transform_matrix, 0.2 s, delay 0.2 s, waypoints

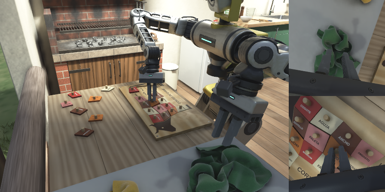R 328 -52 39, 9 31 -95, 83 -55 -10, 11. L 314 420 173, 25 4 -97, 15 -99 0, 25. Base. Camera 613 746 498, -26 -84 -47, -95 30 0
right matrix: 0.557 0.826 0.090 0.328 0.772 -0.555 0.311 -0.052 0.307 -0.104 -0.946 0.039; gripper: 0.011
left matrix: 0.958 0.149 0.246 0.314 0.143 -0.989 0.040 0.420 0.250 -0.003 -0.968 0.173; gripper: 0.025
base: 0.000 0.000 0.000

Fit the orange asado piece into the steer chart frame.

right matrix: 0.521 0.831 0.193 0.325 0.773 -0.556 0.306 -0.051 0.362 -0.010 -0.932 0.034; gripper: 0.008
left matrix: 0.958 0.149 0.246 0.314 0.143 -0.989 0.040 0.419 0.249 -0.003 -0.968 0.173
base: 0.000 0.000 -0.001
